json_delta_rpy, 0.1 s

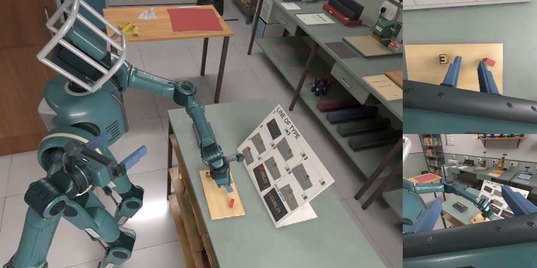R 232 -290 525, 54 84 -7, 83 -52 22, 110. L 569 -65 82, 44 1 -90, 1 -100 -1, 31. Base. Camera 388 -794 1083, 4 71 -71, 100 4 9

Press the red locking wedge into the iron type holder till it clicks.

{"left": {"position": {"x": 3.3, "y": -10.2, "z": -0.8}, "rotation": {"roll": 0.0, "pitch": 0.0, "yaw": -3.2}}}
